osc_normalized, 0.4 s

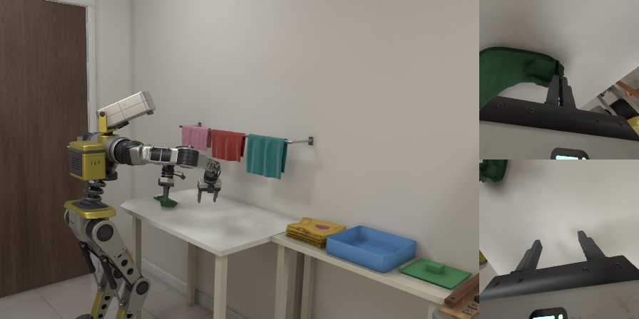R 428 -292 95, 17 39 -91, 91 -42 0, 71. L 352 -29 49, -18 -13 -97, -78 -58 22, 4. Base. Camera -915 -1939 649, 68 72 -16, 73 -68 4

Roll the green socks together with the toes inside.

[0.000, 0.000, 0.000, 0.000, 0.000, 0.000, -0.29, 0.104, 0.073, 0.033, -0.261, 0.367, 0.012, 0.89, 0.000, 0.000, 0.000]
